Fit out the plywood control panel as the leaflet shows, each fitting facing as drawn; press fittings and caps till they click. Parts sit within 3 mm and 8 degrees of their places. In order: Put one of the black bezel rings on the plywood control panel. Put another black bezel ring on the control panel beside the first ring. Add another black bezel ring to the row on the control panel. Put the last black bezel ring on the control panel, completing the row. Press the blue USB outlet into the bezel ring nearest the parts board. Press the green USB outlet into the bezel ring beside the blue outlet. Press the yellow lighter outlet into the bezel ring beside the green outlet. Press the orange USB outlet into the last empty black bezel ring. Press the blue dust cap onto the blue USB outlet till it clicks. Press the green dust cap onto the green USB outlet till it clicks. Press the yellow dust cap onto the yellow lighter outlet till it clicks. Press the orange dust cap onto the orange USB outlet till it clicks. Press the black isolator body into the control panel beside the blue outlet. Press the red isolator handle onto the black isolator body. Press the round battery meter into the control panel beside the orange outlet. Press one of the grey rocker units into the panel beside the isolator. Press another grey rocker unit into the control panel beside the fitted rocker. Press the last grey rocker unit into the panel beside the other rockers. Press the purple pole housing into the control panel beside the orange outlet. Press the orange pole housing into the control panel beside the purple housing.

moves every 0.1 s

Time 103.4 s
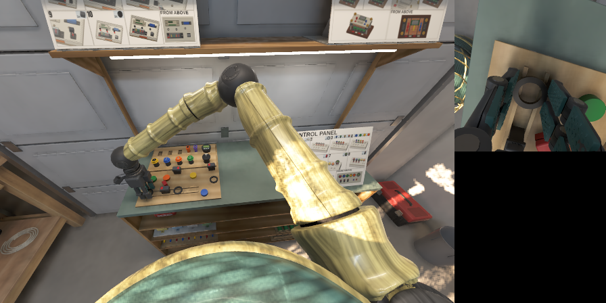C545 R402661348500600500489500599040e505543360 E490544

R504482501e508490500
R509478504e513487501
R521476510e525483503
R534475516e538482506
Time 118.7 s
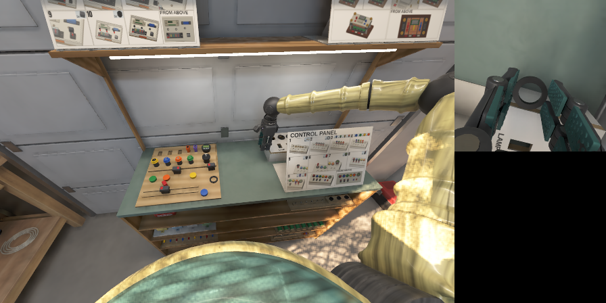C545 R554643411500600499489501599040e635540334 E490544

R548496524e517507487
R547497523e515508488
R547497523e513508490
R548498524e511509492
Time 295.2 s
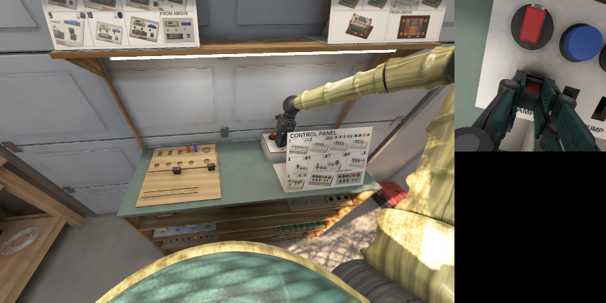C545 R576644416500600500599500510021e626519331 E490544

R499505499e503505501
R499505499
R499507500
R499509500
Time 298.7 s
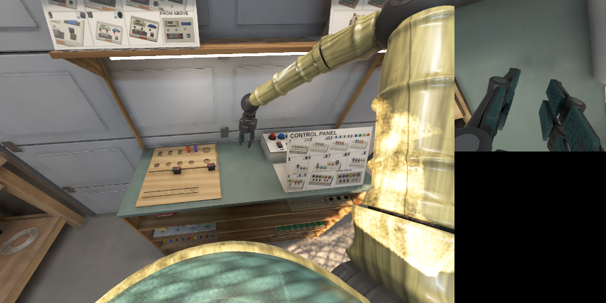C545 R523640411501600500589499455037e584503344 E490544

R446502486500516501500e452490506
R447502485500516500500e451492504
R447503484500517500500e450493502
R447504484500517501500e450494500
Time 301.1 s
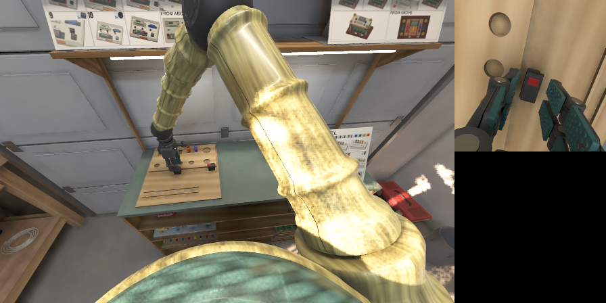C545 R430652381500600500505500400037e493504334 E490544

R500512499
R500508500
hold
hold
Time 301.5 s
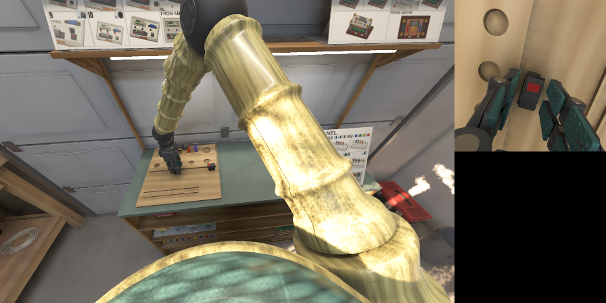C545 R430656381500600500506500400037e492506335 E490544

R500499500500500500472
hold
hold
hold
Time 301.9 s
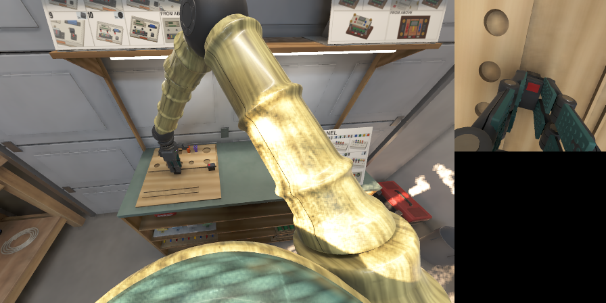C545 R430656381500600500506500400021e492506335 E490544

hold
R500493500
R501485500
R510481504500498500500
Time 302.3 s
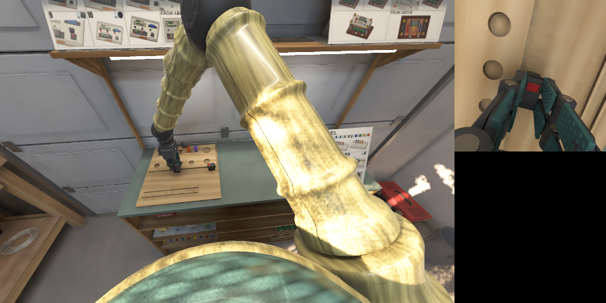C545 R431652381500600500506500400021e493504334 E490544

R523482508500494500500e526487505
R536484514500490500500e538487511
R546484519500487500500e546488513
R551486520500485500500e550489513
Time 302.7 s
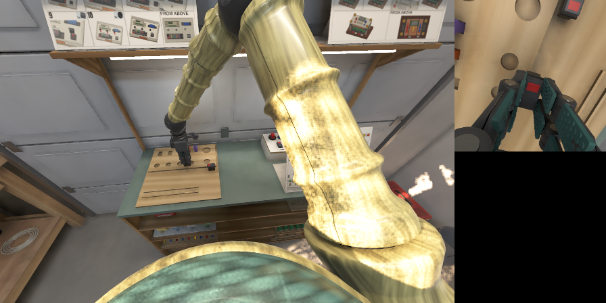C545 R447645388500600500522501402021e508498337 E490544

R552487520500484500500e550491512
R551488519500484499500e550493511
R551489519500484499500
R552490519500484500500
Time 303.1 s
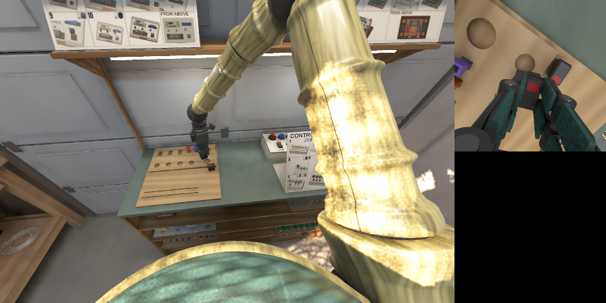C545 R470640396500600500545500411021e530495342 E490544

R553490518500484500500
R553490518500485499500e552500504
R552490518500485499500e554503503
R553492517500484500500e553504501
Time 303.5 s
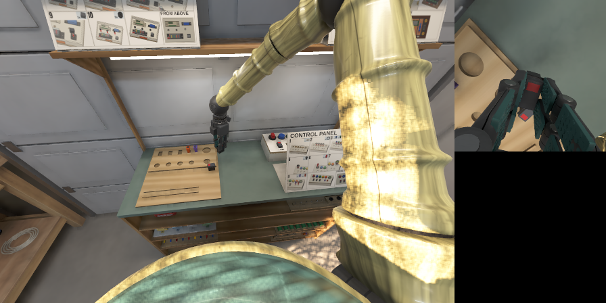C545 R493636403500600500564500424021e554495344 E490544

R553492516500484500500e552504499
R553492515500484499500e550505497
R553493515500484499500e549506495
R554493514500485500500e550508494
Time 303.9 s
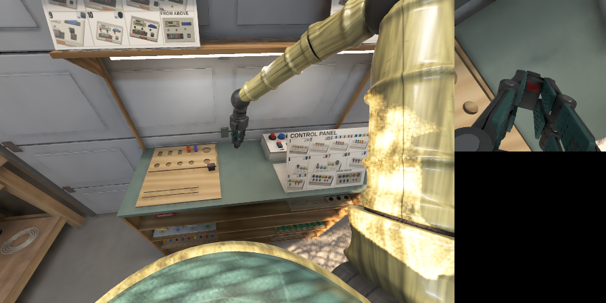C545 R516633410500600500581500441021e576498342 E490544

R554493514500485500500e549509492
R554494513501484499500e547510490
R554495512501484499500e545511489
R555495511500485499500e544512488
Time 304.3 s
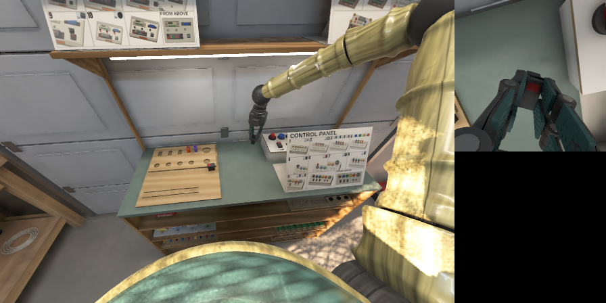C545 R537631414500600501591501459021e598502338 E490544

R555496509500485499500e543514487
R555498507500484500500
R555498506500484500500
R555499505500485499500e539515483
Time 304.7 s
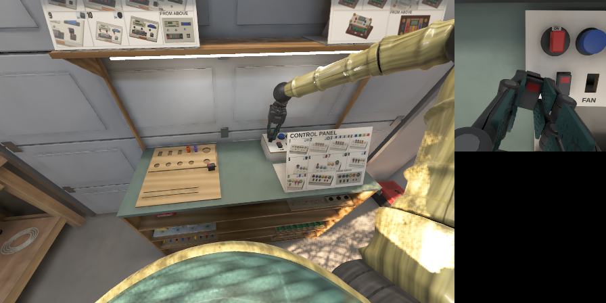C545 R564630418499600500599501485021e616508331 E490544

R555502503500485499500e538517483
R553507500500485499500e535518483
R549510499501486499500
R535513498501489500500
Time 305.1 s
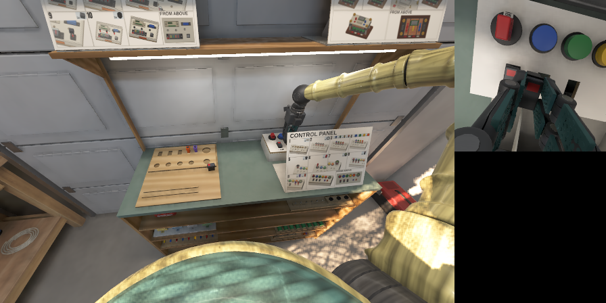C545 R584633418499600500600501504021e632516324 E490544

R519514498500493500500
R506510499500497499500
R501504500
hold
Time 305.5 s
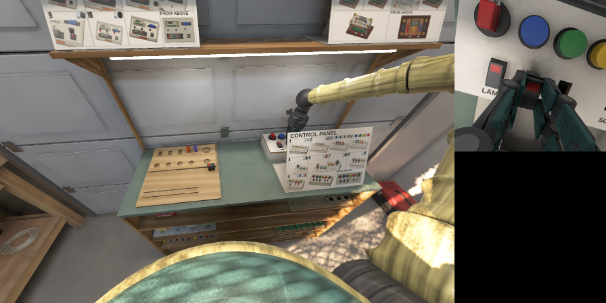C545 R590637417500600500599500511021e635519323 E490544

hold
hold
R499501499
R499502498
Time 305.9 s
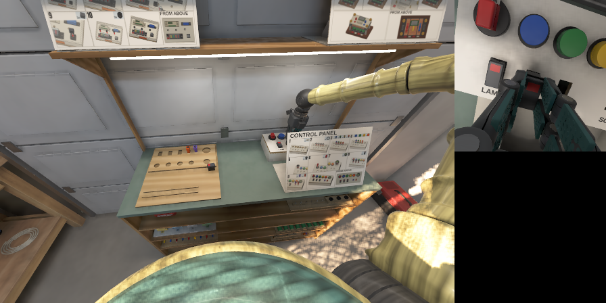C545 R590637417500600500599500511021e635519323 E490544

R499504498
R499505499
R499505500
R499505500
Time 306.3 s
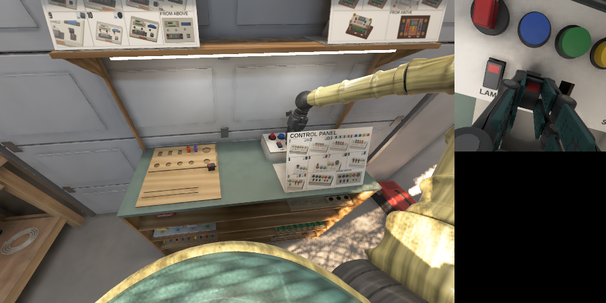C545 R590640417500600500599500511021e634520324 E490544

R499506499e502505502
R499505499
R499505500
R499505500
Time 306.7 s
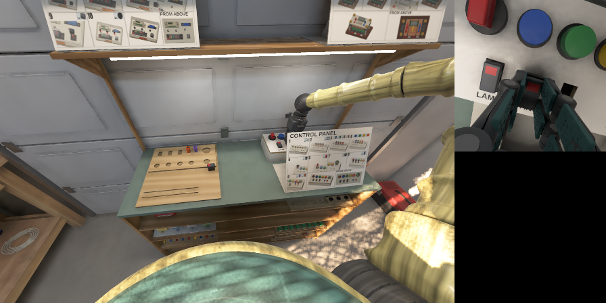C545 R590642417500600500599500511021e635521325 E490544

R499505500
R499505499
R499505499
R499505500
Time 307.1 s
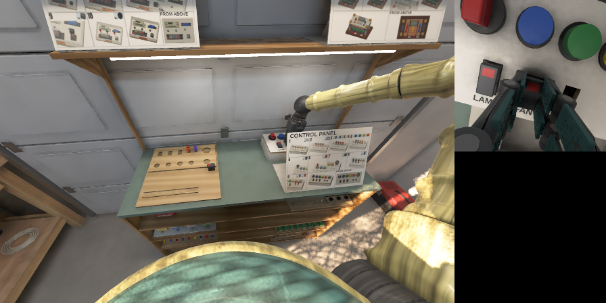C545 R590645417500600500599500511021e634522325 E490544

R499505500
R499505500
R499506499
R499508499
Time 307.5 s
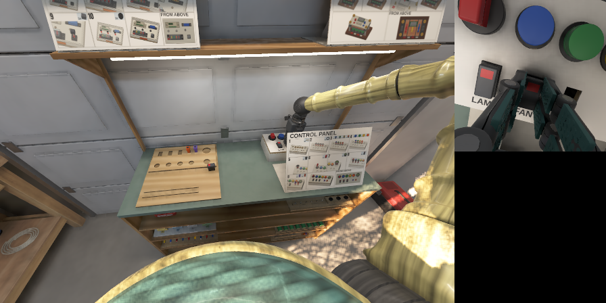C544 R590646417500600501599500511021e634523327 E490544

R499511499
R499513500
R500500501500500500500
R499500500
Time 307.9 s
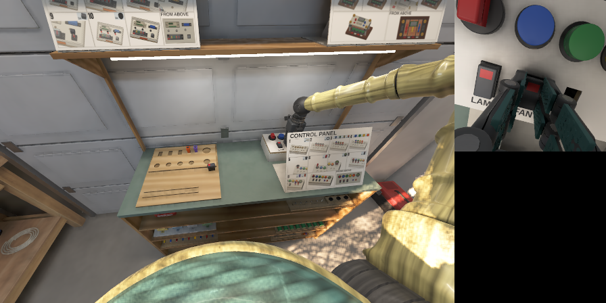C545 R590646417501600500599499511021e633522327 E490544

hold
hold
hold
hold
R499500500500500500500
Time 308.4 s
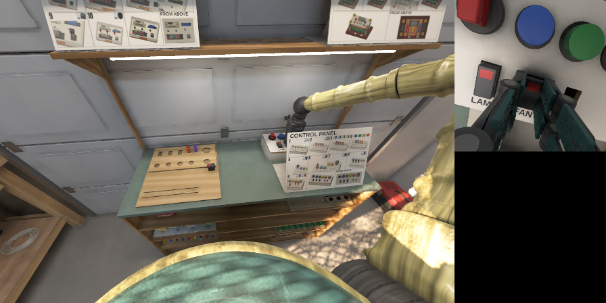C545 R590646417501600500599499511021e633522326 E490544

hold
hold
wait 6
R499500500500500500512
hold
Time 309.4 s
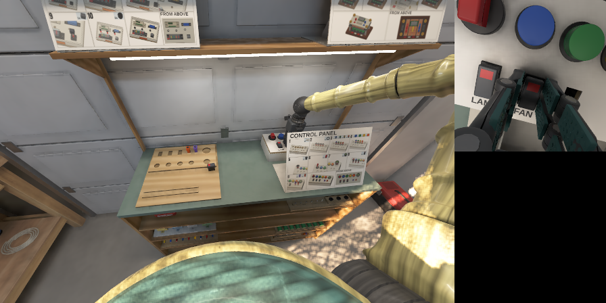C545 R590646417501600500599499511033e633522327 E490544

hold
hold
R500496499
R500489499500500501500
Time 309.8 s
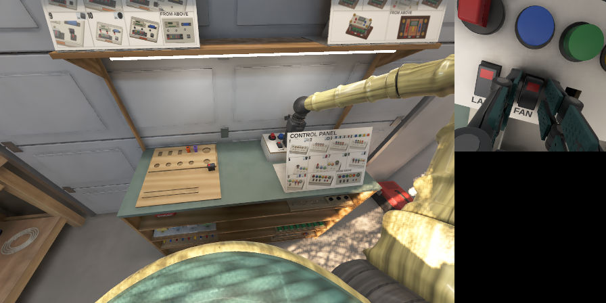C545 R590645417500600500599500511033e633522326 E490544

R495483500500499501500
R484481501500495500500
R472484502500490500500e490493505
R461489502500486500500e486496510
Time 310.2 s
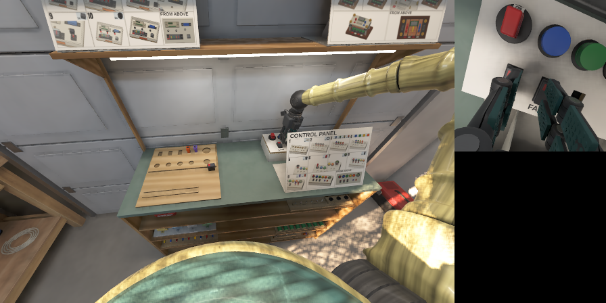C545 R582638418499600500598500521033e631519326 E490544

R455494500500483500500e482497514
R453497498500481500500e480497515
R453498496500481500504e480497515
R453499493500481500500e481497514
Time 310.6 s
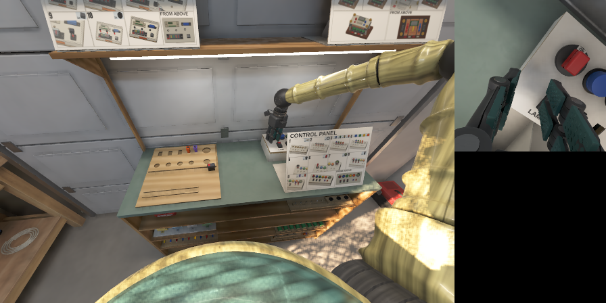C545 R562637417500600500588500547037e623517333 E490544

R453500491500481500500e481498513
R454501490500481501500e481499513
R454503488500481501500e480499513
R455503487500482501500e479499513
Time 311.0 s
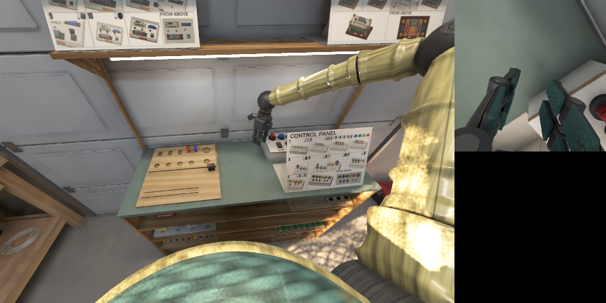C545 R542638413500600500571500570037e614516339 E490544

R455503486500482500500e479500513
R455504486500481500500e478501513
R456504485500481501500e477501513
R456505484500481501500e477502513
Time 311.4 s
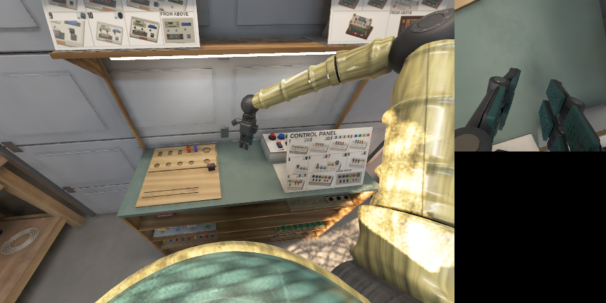C545 R523640407500600500549500587037e603516345 E490544

R456505483500481500500e476502513
R456506483500481500500e475503513
R457506482500482501500e474504512
R457507482500482501500e474504512
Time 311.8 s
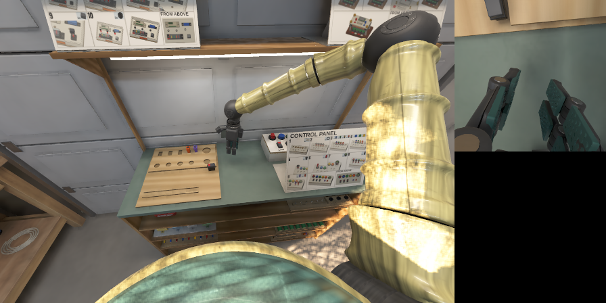C545 R504642400500600500523500597037e592517350 E490544

R458508481500481501500e473505512
R457508481500481501500e471506512
R459509481500482500500e471507511
R460511481500482500500e470509512
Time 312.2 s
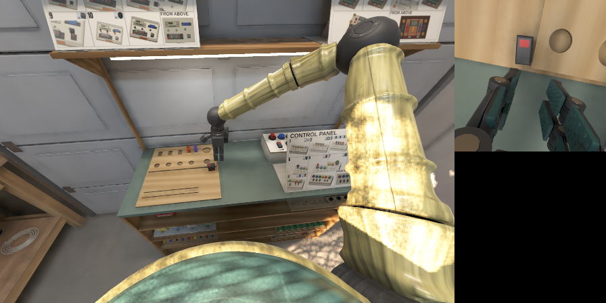C545 R488645393500600500498500600037e579519356 E490544

R465512484500484501500e473509510
R475513488500487501500e480509508
R486510493500492500500e489508506
R495505497e496504503
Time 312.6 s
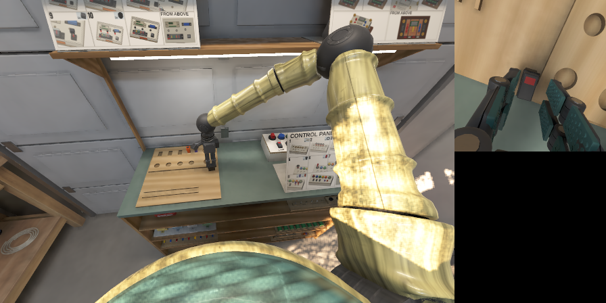C545 R476651387500600499478501598037e570523359 E490544

R499502499500499501500
hold
hold
R501506499500501500500
